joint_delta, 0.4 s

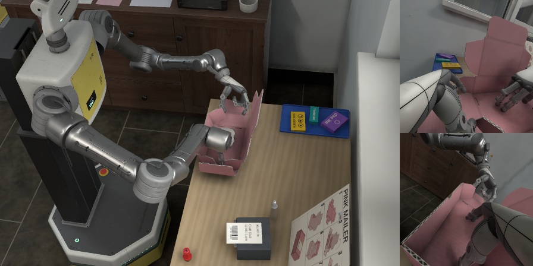R joints 71 38 -90 101 81 -31 -10, 574 30 756, 0 3 -100, 6 100 3, 104, tips 9 -10 133, 26 112 135, 5 118 135, -11 43 71. L joints 7 31 -9 114 55 -59 37, 588 213 783, 0 -73 -69, -100 1 -1, 42, tips 12 -11 130, 17 -91 132, 7 -47 80, -11 -43 71. Torso joints 666. Base. Camera 806 -1146 2259, -17 63 -76, 98 19 -6

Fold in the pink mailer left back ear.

R501487492483511486495500t500501501i500500500m499498502r500500500 L606552512336678470343499t500500500m500500501r500500501 T498 B500500500
